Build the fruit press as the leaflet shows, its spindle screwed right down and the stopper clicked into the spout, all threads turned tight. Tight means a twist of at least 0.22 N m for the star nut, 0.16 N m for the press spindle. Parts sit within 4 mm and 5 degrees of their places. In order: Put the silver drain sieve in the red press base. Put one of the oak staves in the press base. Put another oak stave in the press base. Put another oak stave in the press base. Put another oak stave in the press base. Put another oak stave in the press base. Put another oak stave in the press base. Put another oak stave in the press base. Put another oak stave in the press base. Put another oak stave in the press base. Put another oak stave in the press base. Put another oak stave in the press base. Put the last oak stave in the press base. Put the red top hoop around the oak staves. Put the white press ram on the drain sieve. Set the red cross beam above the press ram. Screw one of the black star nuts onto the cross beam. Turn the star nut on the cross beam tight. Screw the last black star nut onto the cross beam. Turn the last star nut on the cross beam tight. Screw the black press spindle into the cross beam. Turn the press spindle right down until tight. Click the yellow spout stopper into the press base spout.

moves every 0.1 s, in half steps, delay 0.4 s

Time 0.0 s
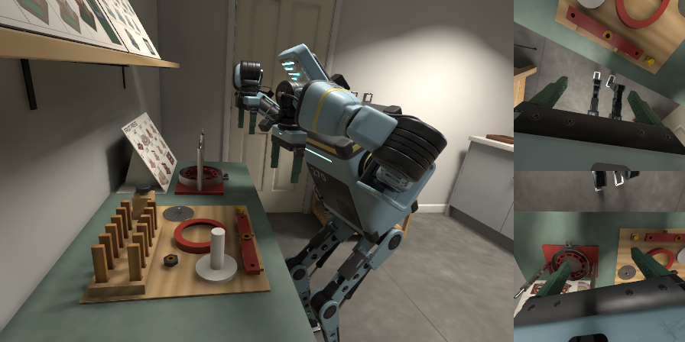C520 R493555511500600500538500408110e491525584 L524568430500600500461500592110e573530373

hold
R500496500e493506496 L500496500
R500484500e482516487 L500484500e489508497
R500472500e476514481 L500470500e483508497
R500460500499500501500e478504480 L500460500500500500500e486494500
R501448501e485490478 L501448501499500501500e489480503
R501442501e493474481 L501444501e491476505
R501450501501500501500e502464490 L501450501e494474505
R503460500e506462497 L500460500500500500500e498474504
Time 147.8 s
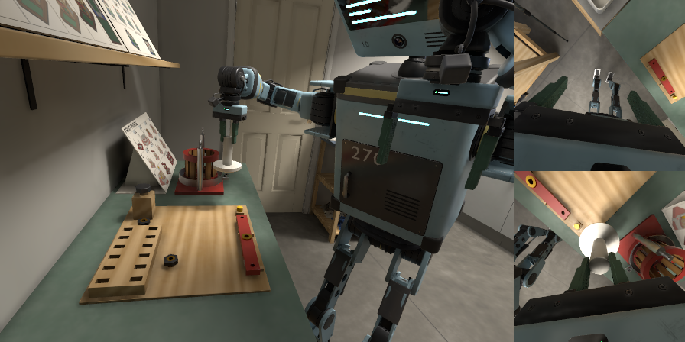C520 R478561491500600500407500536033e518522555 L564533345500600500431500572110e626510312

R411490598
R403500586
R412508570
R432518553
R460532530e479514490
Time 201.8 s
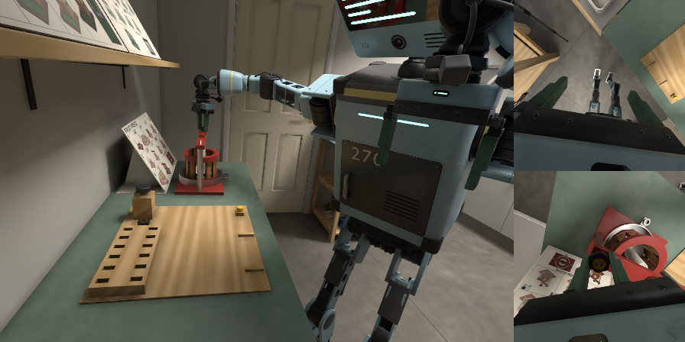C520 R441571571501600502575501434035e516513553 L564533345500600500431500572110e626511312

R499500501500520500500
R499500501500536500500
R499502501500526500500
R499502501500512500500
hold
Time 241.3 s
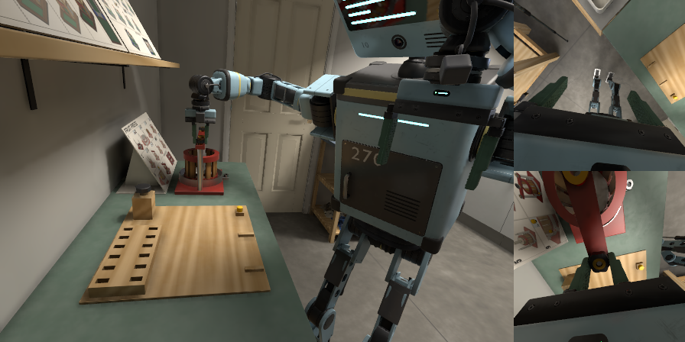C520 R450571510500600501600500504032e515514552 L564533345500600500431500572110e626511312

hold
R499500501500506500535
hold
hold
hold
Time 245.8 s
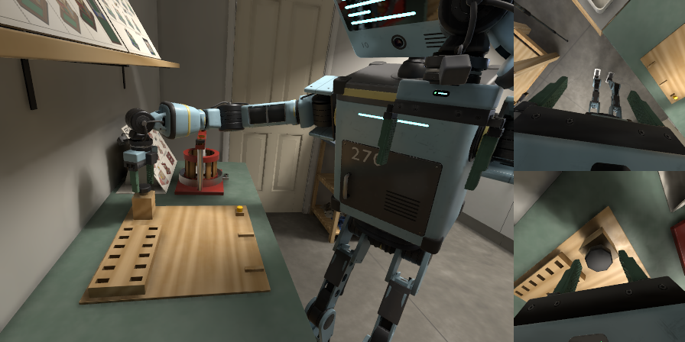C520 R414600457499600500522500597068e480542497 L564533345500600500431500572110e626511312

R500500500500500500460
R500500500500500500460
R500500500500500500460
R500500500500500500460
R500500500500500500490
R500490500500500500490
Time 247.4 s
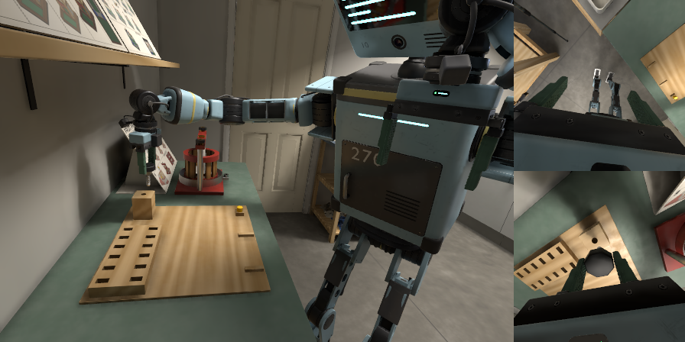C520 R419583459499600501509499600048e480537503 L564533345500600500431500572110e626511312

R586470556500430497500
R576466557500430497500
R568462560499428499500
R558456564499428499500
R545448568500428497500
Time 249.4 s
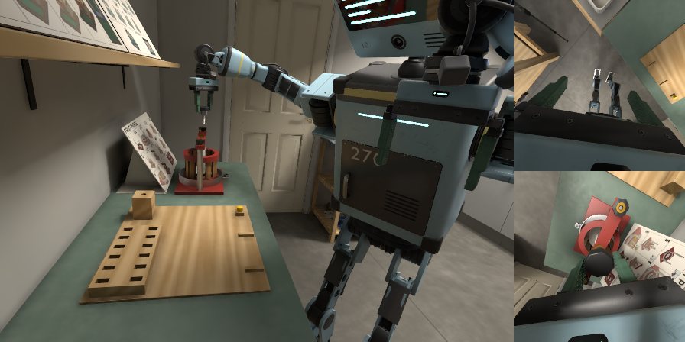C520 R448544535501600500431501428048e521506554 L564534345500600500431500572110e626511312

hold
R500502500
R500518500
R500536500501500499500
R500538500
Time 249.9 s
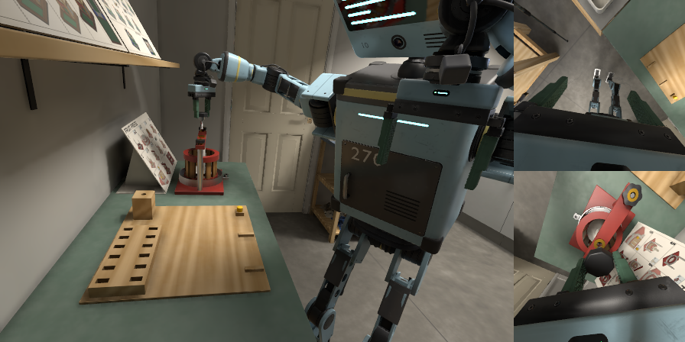C520 R445550541501600501440501420048e520506554 L564533345500600500431500572110e626511312

R500532497
R501526499
R500524500
R500524500
R500522500
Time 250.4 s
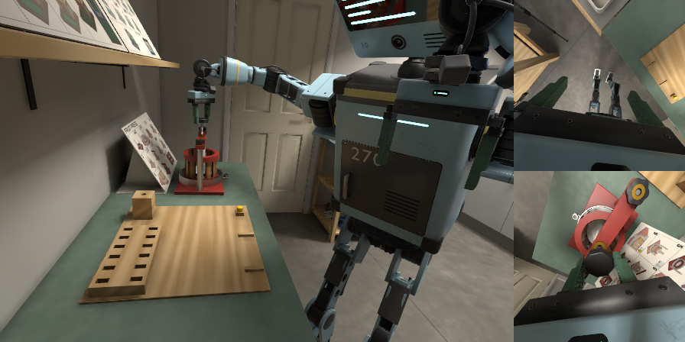C520 R445557541501600502440502420048e520507554 L564533345500600500431500572110e626511312

R500512500
R500504500
hold
hold
hold
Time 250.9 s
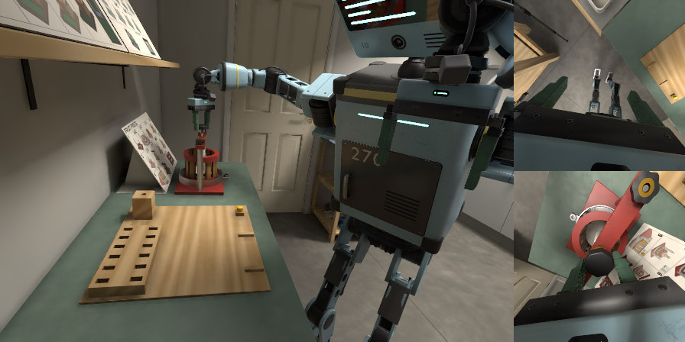C520 R445564541501600502440502420048e521507554 L564533345500600500431500572110e626511312

R499500499500548500500
R499500499500596500500e500498500
R499502499501612501500
R499502499501614501500
R499502499501614501500
R499502499501614501500e499496499
R499502499501614501500
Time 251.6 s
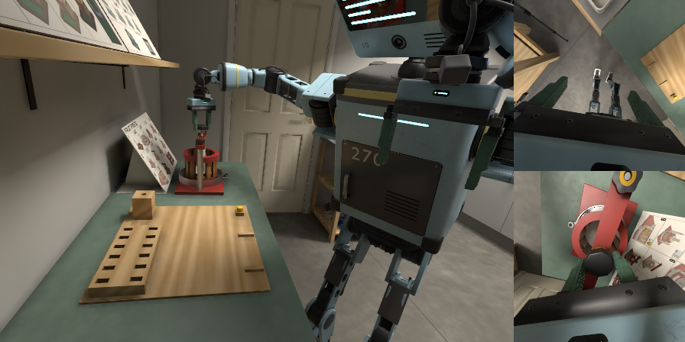C520 R446564541501600502416502446048e521507554 L564533345500600500431500572110e626511312

R497502500501614501500
R497502500501614501500
R497502500501614501500e497492497
R497502500503614500500
R497502500504616502500
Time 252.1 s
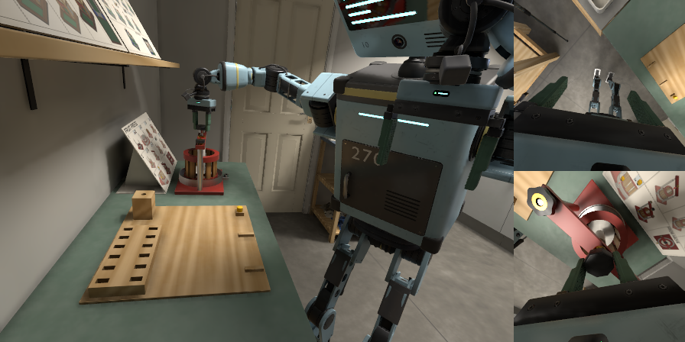C520 R446564541501600502412500548048e521505554 L564533345500600500431500572110e626511312

R497502500504616502500e499488496
R496502501504614502500
R496502501506614500500
R497502503506614500500
R497502503504614499500e496488493
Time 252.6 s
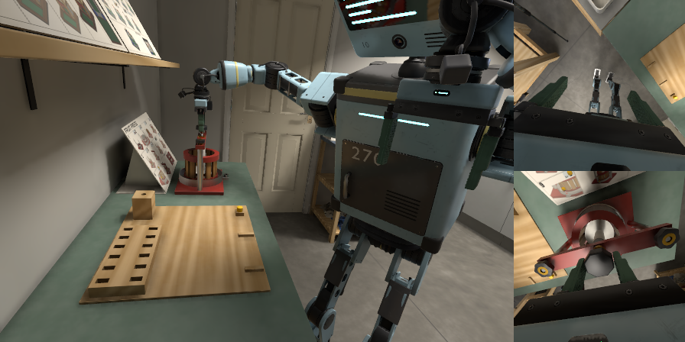C520 R446564541502600500501500600048e520501552 L565533345500600500431500572110e626510312

R499502501504614499500
R499502501504614499500
R499502501503614497500e493484490
R499502501503616497500
R499502501500616497500
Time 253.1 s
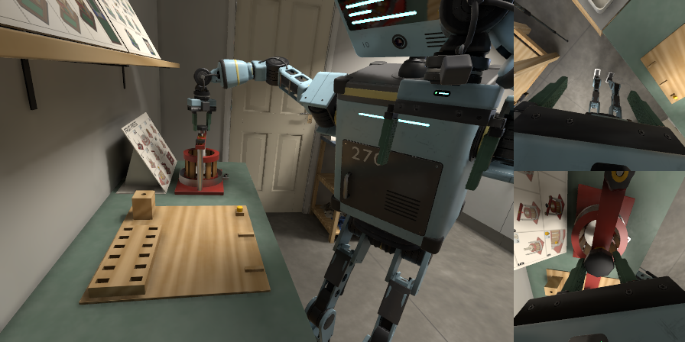C520 R445565541500600500589500546048e521498551 L565533345500600500431500572110e626511312

R499502501500614497500e493484487
R499502501501606499500
R500502500501566499500
R500502500499524499500
hold
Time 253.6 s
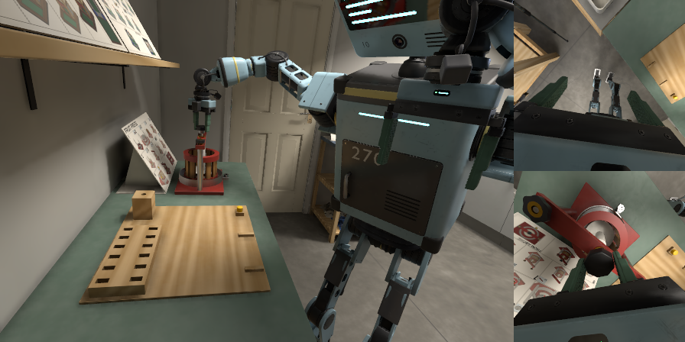C520 R445565541500600502582501443048e520492548 L565533345500600500431500572110e626510312

hold
R499502501500500500514
hold
R500502500
hold
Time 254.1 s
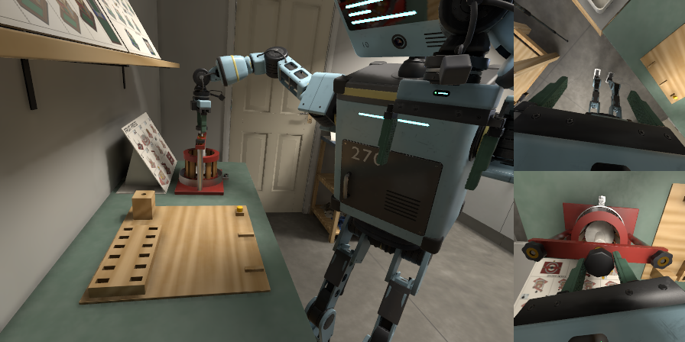C520 R445565541501600502544501410048e519489546 L564533345500600500431500572110e626510312

R500500500499492499500
R500500500499452499500
R500500500499410501500
R500500500499392501500e507524516
R500500500499390499500
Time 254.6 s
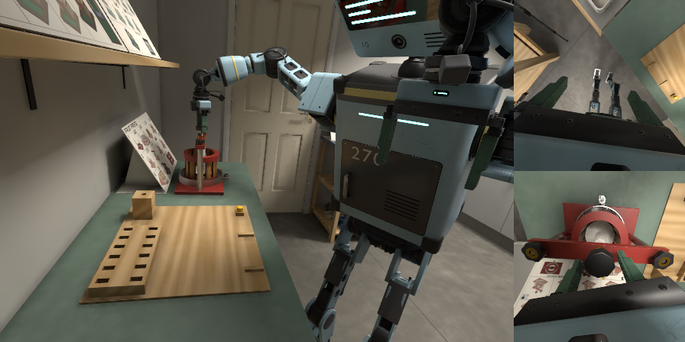C520 R445565541501600502543501410062e519490546 L564533345500600500431500572110e626510312

R500500500499388499500
R500500500500388500500
R500500500500388500500e503520511
R500500500499388499500
R500500500497388500500
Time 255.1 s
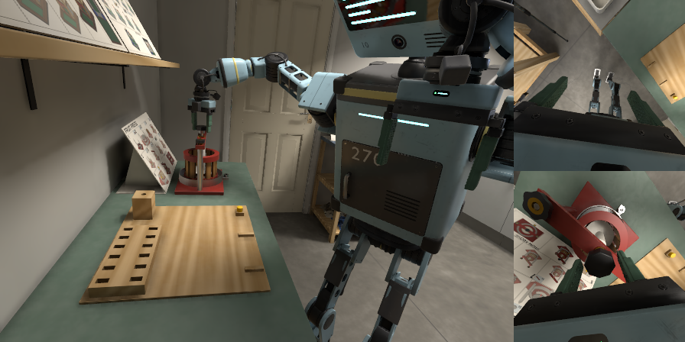C520 R445565541501600501590500456062e520494549 L564533345500600500431500572110e626511312

R500502500499388501500
R500498500500390500500
R500500500500390500500e500518506
R500500500499388499500
R500500500499388499500
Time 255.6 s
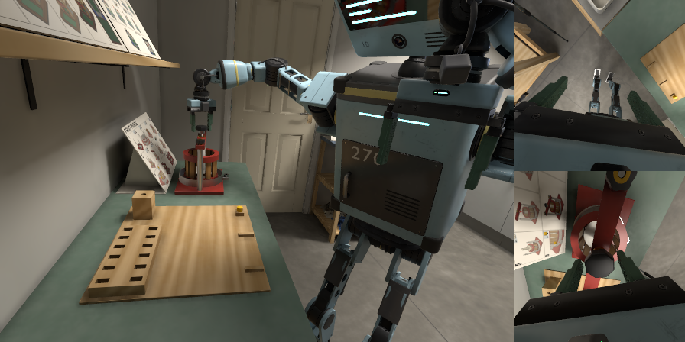C520 R445565541501600501576498565062e520499551 L564533345500600500431500572110e626510312

R500498500497388500500
R500500500497388500500
R500502500500388500500e500516506
R500500500500388500500
R499500499499388499500
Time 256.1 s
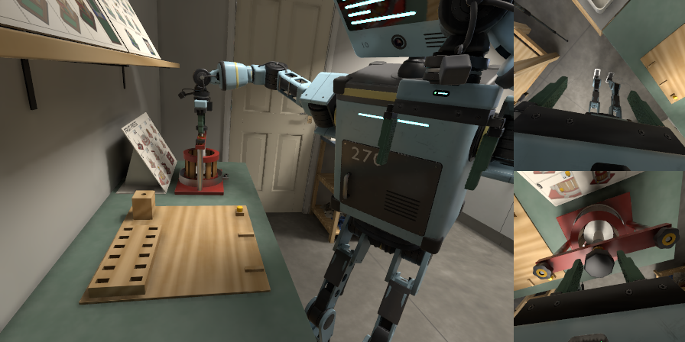C520 R445565541501600502481498598062e520502553 L564533345500600500431500572110e626511312

R500500500499388499500
R500500500497388500500
R500500500497390500500e500512503
R500500500499390499500
R500500500500388500500
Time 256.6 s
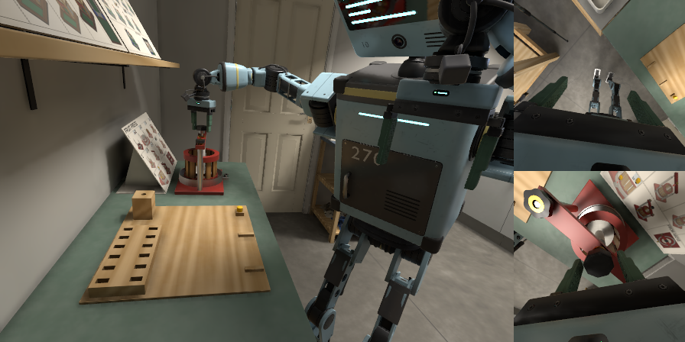C520 R445565541501600502405500531062e520505554 L564533345500600500431500572110e626510312

R500500500500388500500
R500500500499396499500e500512503
R500500500499436499500
R500500500500478500500
hold
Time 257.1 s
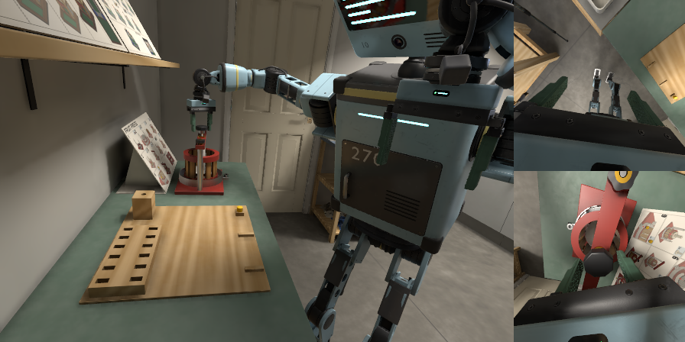C520 R445565541501600502426502433062e521507554 L564533345500600500431500572110e626511312

R500500500500500500500
hold
hold
R500500500500500500460
R500500500500500500460
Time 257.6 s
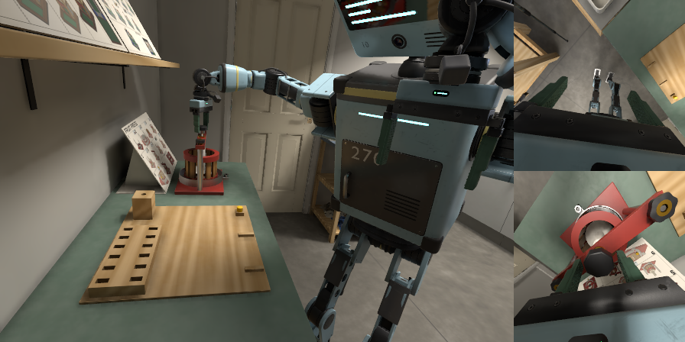C520 R445565541501600502467502406062e520509555 L564533345500600500431500572110e626510312

R500500500500500500460
R500500500500500500490
R500500500500508500490
R500500500500548500490
R500500500501588501500
R500500500501606501500
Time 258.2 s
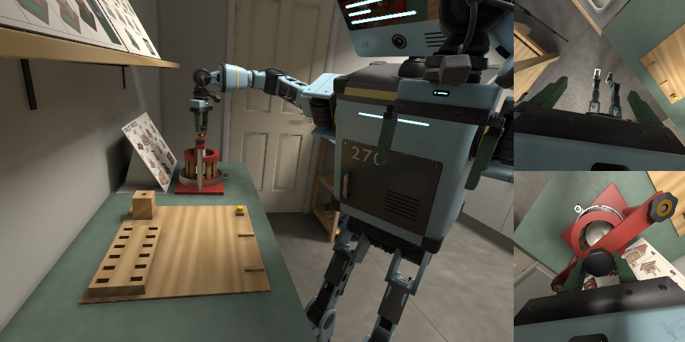C520 R445565541501600502467502405049e520509555 L564533345500600500431500572110e626510312

R500500500501610501500e499498499
R499500499503612500500
R499500499501612499500
R499500499500612500500
R499500499500610500500e499494499
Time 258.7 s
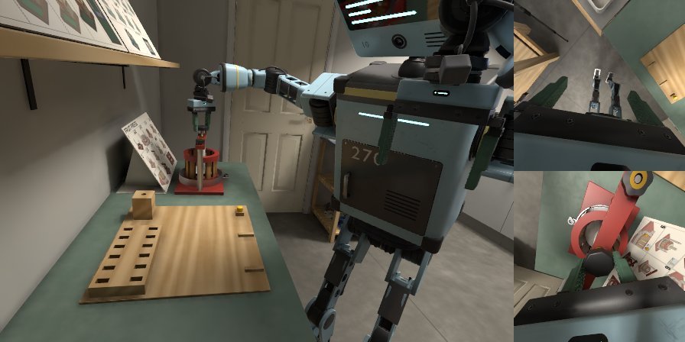C520 R445565541501600502423502437048e521507554 L564533345500600500431500572110e626510312

R499500499503610500500
R499500499503612500500
R497502500501612501500
R497502500501612501500e500494497
R497502500501610501500
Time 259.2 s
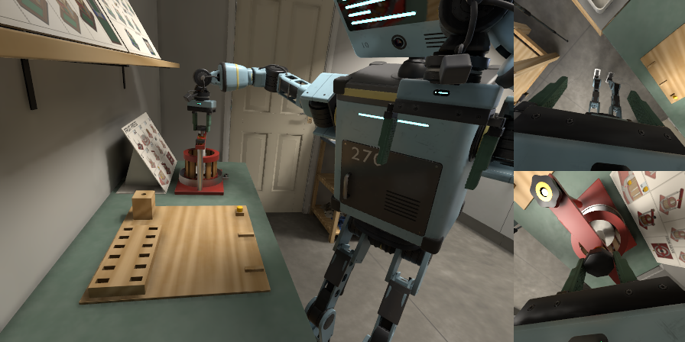C520 R446565541501600501407501536048e521505554 L565533345500600500431500572110e626511312

R497502500504610502500
R497502500504612502500e500488497
R497502500506612500500
R496502501506612500500
R496502501504610499500
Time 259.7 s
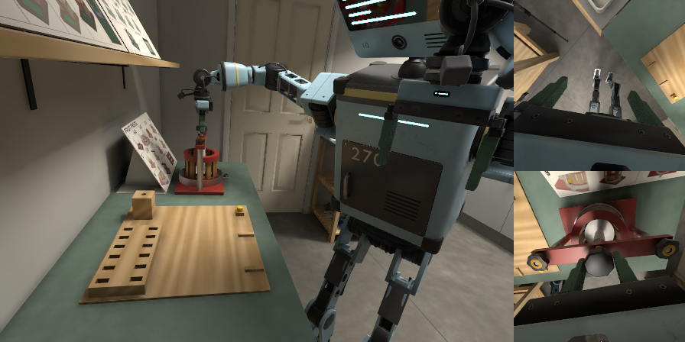C520 R446565541502600501485500599048e520503553 L565533345500600500431500572110e626511312

R497502503504610499500e496490493
R497502503504612499500
R499502501503612497500
R499502501503612497500
R499502501502612496500e492488491
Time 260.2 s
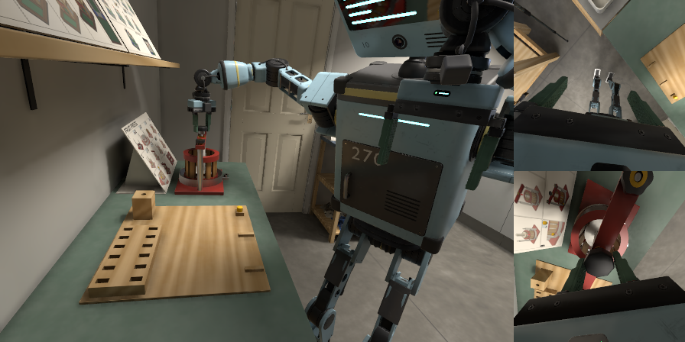C520 R446566541500600500578500562048e521499551 L565533345500600500431500572110e626511312

R499502501500610497500
R499502501500610497500
R499502501500604497500
R499502501500566497500
hold
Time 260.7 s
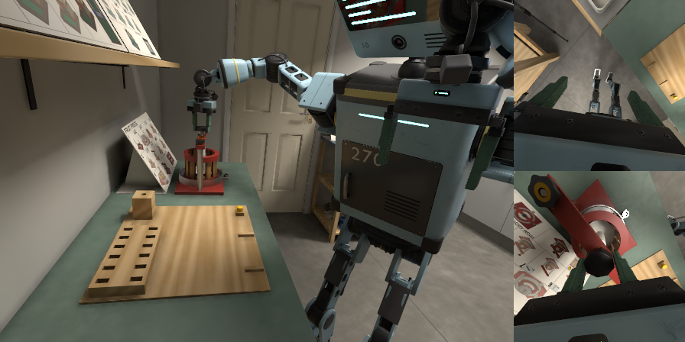C520 R445566541500600502593501463048e520494549 L565533345500600500431500572110e626511312

Re501508504
R500502500
hold
R500502500499500501514
hold
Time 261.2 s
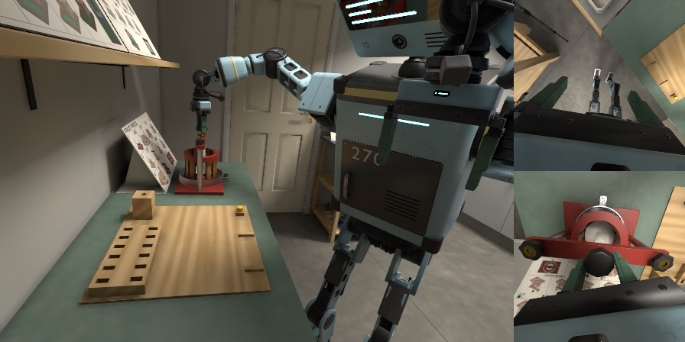C520 R445566541501600502546501411048e519490546 L564533345500600500431500572110e626510312

hold
hold
R500500500500492500500
R500500500499452499500
R500500500499410499500
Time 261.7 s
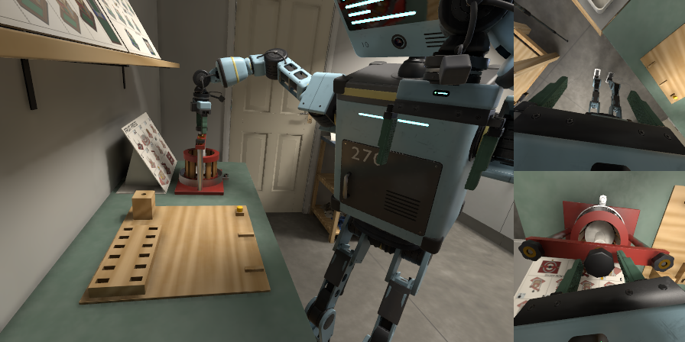C520 R445566541501600502546501411062e519491547 L564533345500600500431500572110e626511312

R501500501500392500500
R500500500500390500500e504522513
R500500500499388499500
R500500500499388499500
R500500500499388501500
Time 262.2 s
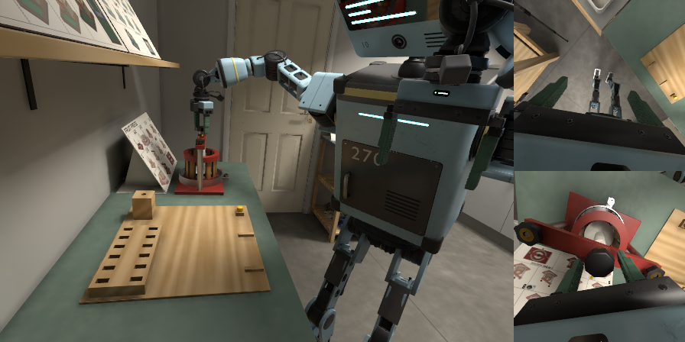C520 R445566541501600501574500433062e519493548 L564533345500600500431500572110e626511312

R499500499499388501500
R500500500499388499500e501520507
R500500500499388499500
R500500500499388499500
R500500500500388500500
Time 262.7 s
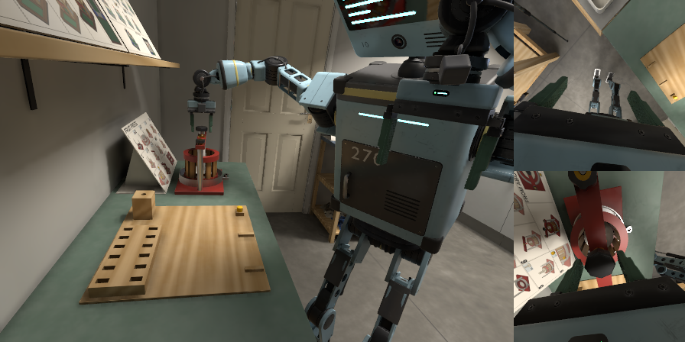C520 R445566541501600502595499531062e520497551 L564533345500600500431500572110e626510312

R500500500499390501500e501516507
R500500500497390500500
R500500500499388499500
R499500501500388500500
R500500500497388500500
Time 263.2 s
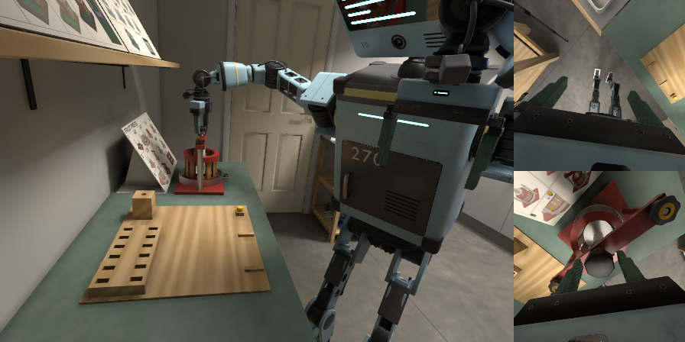C520 R445566541501600502519498598062e520501552 L564533345500600500431500572110e626511312

R500500500499388499500e501514504
R500500500499388499500
R500500500499388499500
R500500500497388500500
R500500500497388500500
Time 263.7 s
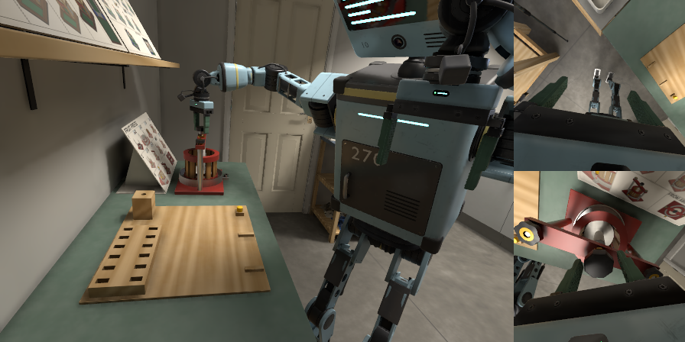C520 R445566541501600502432499573062e520504553 L564533345500600500431500572110e626511312

R500500500500390500500e500512503
R500500500500390500500
R500500500499388499500
R500500500499396499500
R500500500500434500500
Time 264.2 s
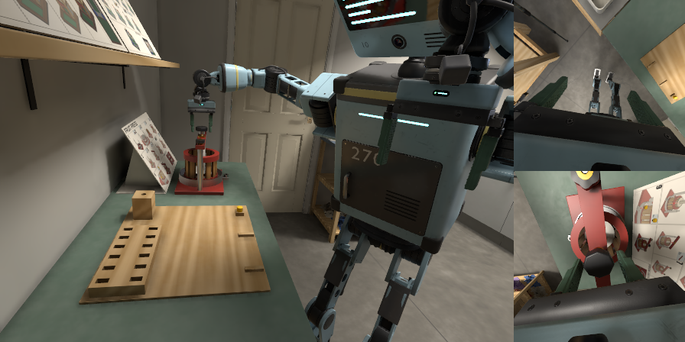C520 R445566541501600501406502466062e520507554 L564533345500600500431500572110e626511312

hold
hold
hold
R500500500500500500460
R500500500500500500460
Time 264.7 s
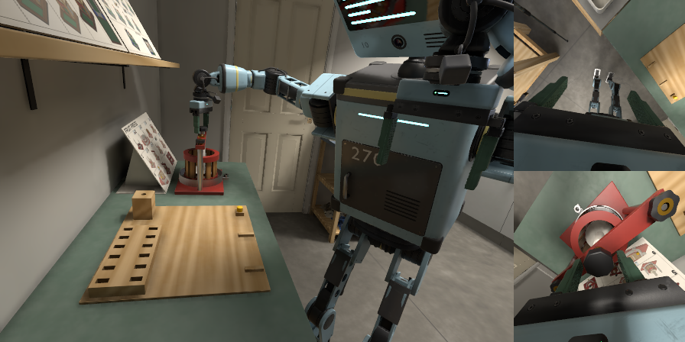C520 R445566541501600502466502406062e520508554 L564533345500600500431500572110e626511312

R500500500500500500460
R500500500500500500460
R500500500500500500490
R500500500500500500490
R500500500500526500490e499506501
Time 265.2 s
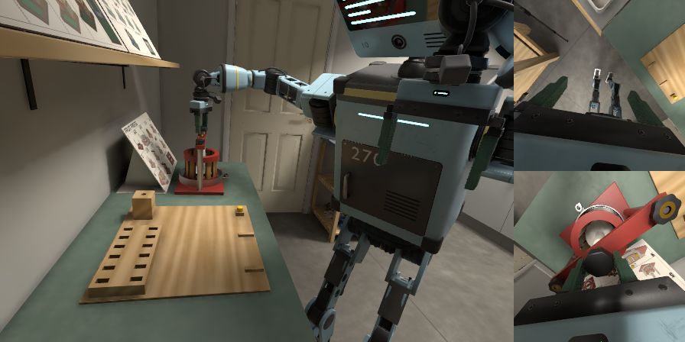C520 R445566541501600502471502404049e520508554 L564533345500600500431500572110e626511312

R500500500500570500500
R500500500500602500500
R500502500501610501500
R499502499501612501500e501496499
R499502499501612501500
R499502499500612500500
R499502499500612500500
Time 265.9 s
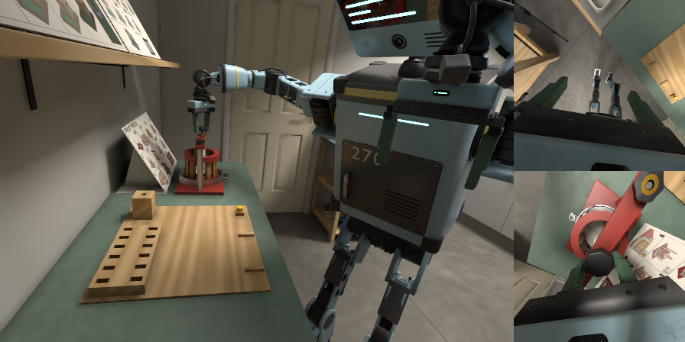C520 R445566541501600502440502420048e520508554 L564533345500600500431500572110e626510312

R497502497503612500500e499496499
R497502497503612500500
R496502498501610501500
R496502498501610501500
R496502498501612501500e500494497
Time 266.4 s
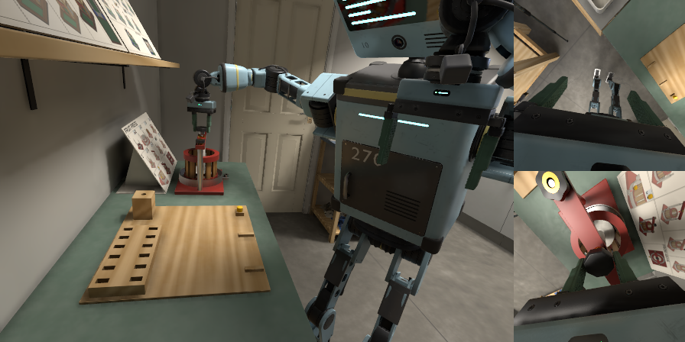C520 R446566541501600501401501514048e521505554 L565533345500600500431500572110e626511312

R496502498503612503500
R496502498503612503500
R494502500504612502500
R494502500506612500500e496492496
R496502501506612500500
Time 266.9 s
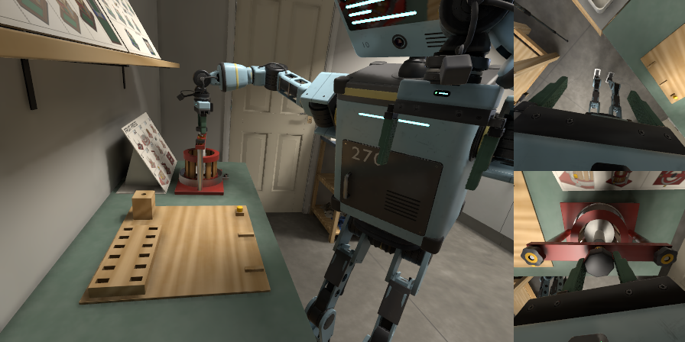C520 R446566541502600501473500596048e520503553 L565533345500600500431500572110e626511312

R496502501506612500500
R496502501504612499500
R496502501504612499500e495488491
R496502501503612497500
R497502500503612497500
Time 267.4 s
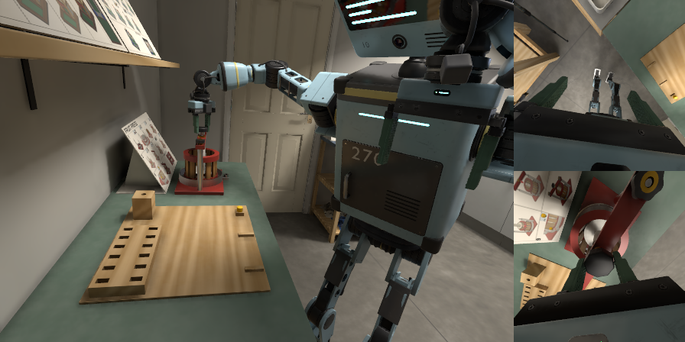C520 R446567541501600500570499571048e520500552 L565533345500600500431500572110e626510312

R497502500503612497500e493486490
R497502500501612499500
R497502500500612500500
R497502500500586500500
R497502500500542500500
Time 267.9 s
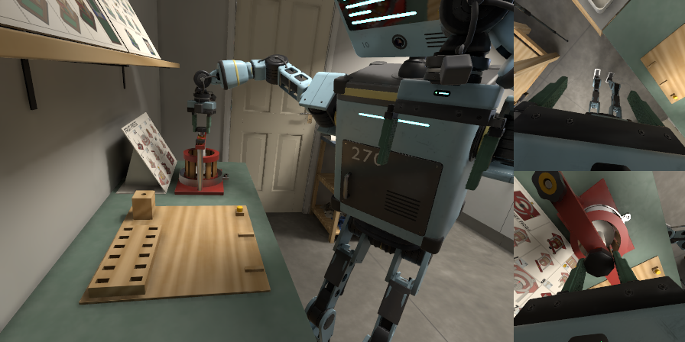C520 R445567541500600502596500473048e520495550 L565533345500600500431500572110e626511312

hold
hold
R499502499500498500514
hold
hold
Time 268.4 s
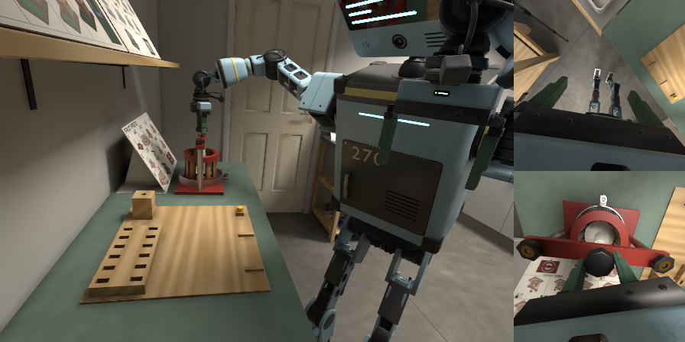C520 R445567541501600502547501412048e519491547 L565533345500600500431500572110e626510312

R501500501500500500500
R501500501500492500500
R500500500500452500500e503514509
R499500501499412499500
R500500500499392499500
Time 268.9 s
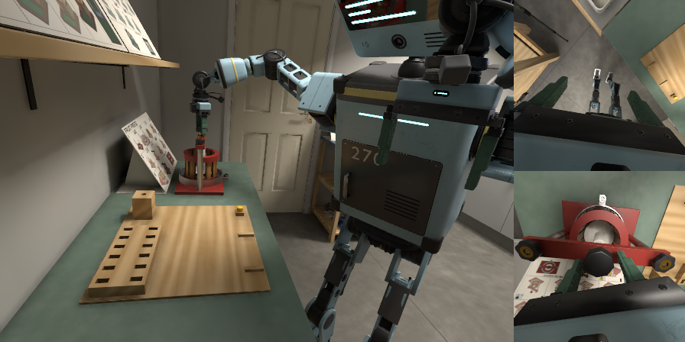C520 R445567541501600502547501412062e519491547 L564533345500600500431500572110e626510312

R500500500497388500500
R500500500497388500500e505520511
R500500500500388500500
R500500500500388500500
R500500500500388500500e503518509
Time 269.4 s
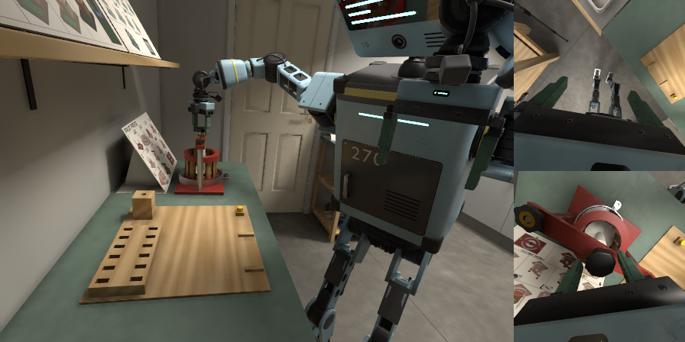C520 R445567541501600502586500449062e519495549 L564533345500600500431500572110e626510312

R500500500497388500500
R500500500497390500500
R501500501500390500500
R500500500500388500500
R500500500499388499500e498516504
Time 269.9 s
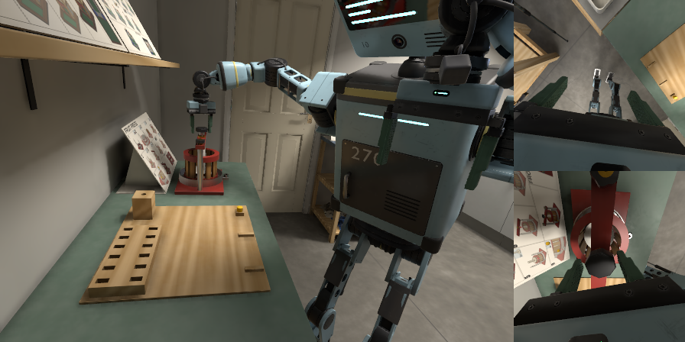C520 R445567541501600502586498550062e520499551 L564533345500600500431500572110e626510312

R500500500499388499500
R500500500497388500500
R500500500499388501500
R500500500500388500500e501514504
R500500500499388499500
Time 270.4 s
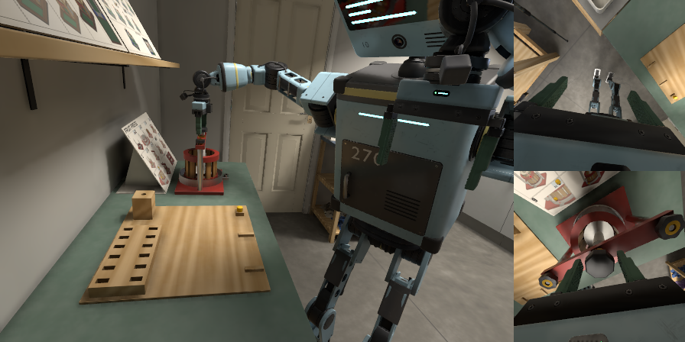C520 R445567541501600502509498600062e520503553 L564533345500600500431500572110e626511312

R500500500499390499500
R500500500497390500500
R500500500497388500500
R500500500500388500500e500512503
R500500500500388500500
